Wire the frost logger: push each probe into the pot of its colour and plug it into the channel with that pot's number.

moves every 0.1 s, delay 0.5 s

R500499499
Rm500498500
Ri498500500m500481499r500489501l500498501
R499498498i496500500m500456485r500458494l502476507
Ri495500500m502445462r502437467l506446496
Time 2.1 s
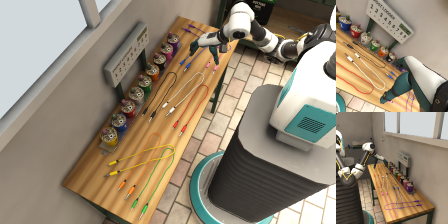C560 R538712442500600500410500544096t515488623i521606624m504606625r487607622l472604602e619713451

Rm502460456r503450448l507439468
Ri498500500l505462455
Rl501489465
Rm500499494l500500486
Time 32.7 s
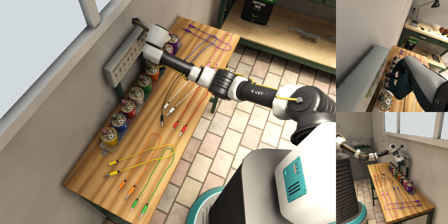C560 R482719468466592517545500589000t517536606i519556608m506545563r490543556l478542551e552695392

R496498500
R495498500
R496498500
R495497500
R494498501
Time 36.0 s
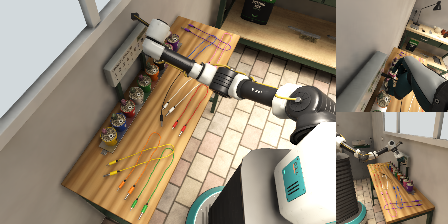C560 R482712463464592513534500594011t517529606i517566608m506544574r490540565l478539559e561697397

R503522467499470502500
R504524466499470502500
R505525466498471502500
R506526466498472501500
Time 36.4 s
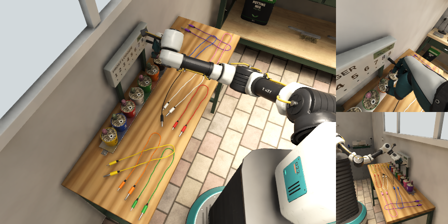C560 R482719450461592497494501600011t517529606i517566608m506544574r490540566l479539559e580698404

R507529466499472501500
R508531465499471502500
R509532464499471502500
R509531465499472502500
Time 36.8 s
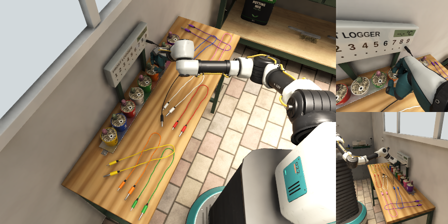C560 R484729435464591479453502588011t517529606i517566608m506544574r490540566l479539559e595691410

R509531466499474502500
R508528468500476502500
R507522475500481501500
R505516481500486500500
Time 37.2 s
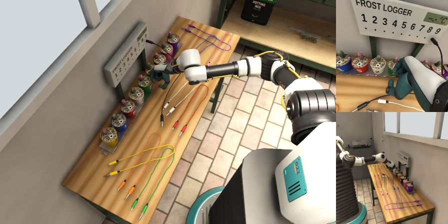C560 R488742420475590465421502562011t517529606i517566608m506544574r490540566l479539559e600692410

R503508490500492500500
R501502495
hold
hold
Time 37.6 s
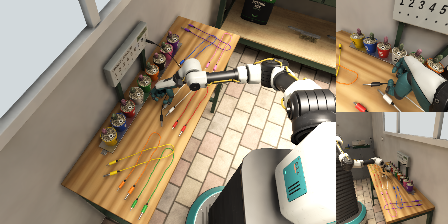C560 R492755406487589457404500529011t517529606i517566608m506544574r490540566l479539559e600699405

hold
hold
R500499500
R499499501
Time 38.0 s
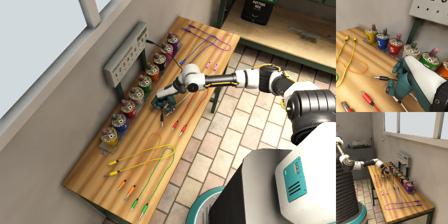C560 R493758403491589455402500520011t517529606i517566608m506544574r490540566l479539559e599701403

hold
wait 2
R499504492
R498509485
R497511483
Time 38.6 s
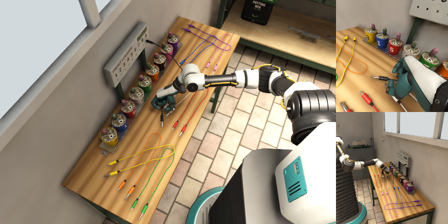C560 R493759403491589455402500520011t517529606i517566608m506544574r490540566l479539559e599701403

R497511485
R499511490
R500511493
R500509497
R500507499
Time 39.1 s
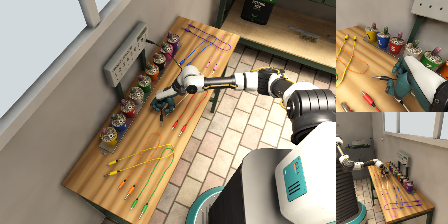C560 R492761400491589455402500520011t517529606i517566608m506544574r490540566l479539559e598706399

R500504499
hold
hold
Rt500502501i500498500
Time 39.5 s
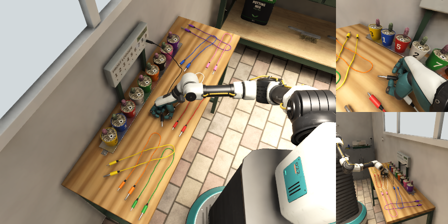C560 R492767396491589455402500520011t517529606i517566608m506544574r490540566l479539559e597710395

Rt501504500i501495500
hold
Rt500503500i500495500
Rt499498500i500495500
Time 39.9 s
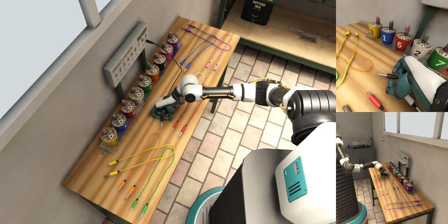C560 R492768396491589455402500520011t517529606i517566608m506544574r490540566l479539559e597711394

Ri500495500
Rt500499500i500499500
Rt501510496i501492495m500500498r500500498l500500499
Rt502519491i503485490m500500497r500500497l500500497
